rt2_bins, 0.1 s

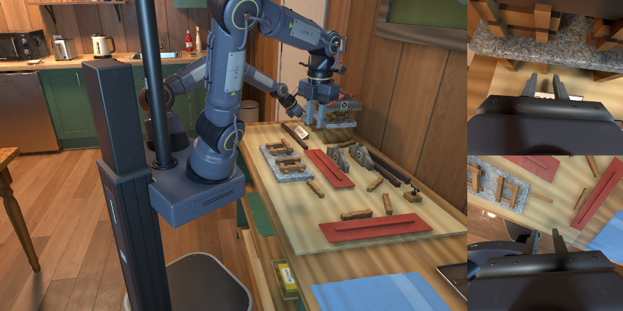R 320 -330 283, 0 0 -100, 0 -100 0, 29. L 774 54 71, 61 -31 -73, -45 -89 0, 32. Base. Camera -418 -873 610, 55 71 -44, 78 -62 -1

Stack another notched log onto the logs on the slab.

0 128 128 128 128 128 128 188 129 128 127 128 127 129 181 128 128 128
